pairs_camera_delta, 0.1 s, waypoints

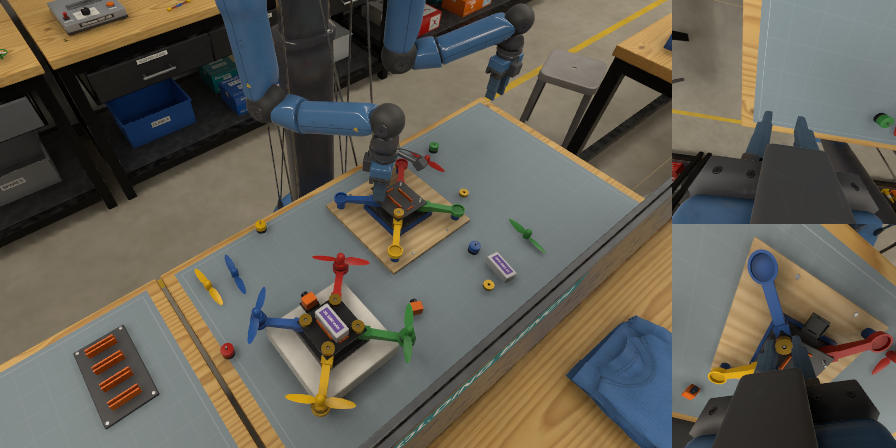R 111 -81 1135, 0 63 78, 22 -76 61, 24. L 479 -396 1348, 0 62 78, -79 48 -38, 33. Base. Camera 1720, 0 -62 -78

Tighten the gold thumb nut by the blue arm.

R: position x=+0 y=+0 z=+0 rotation rx=+0.1 ry=+1.5 rz=+1.9 grip=-8 | L: position x=+0 y=+0 z=+0 rotation rx=-0.1 ry=-0.1 rz=-0.1 | base forward=+0 left=+0 turn_left=+0.0
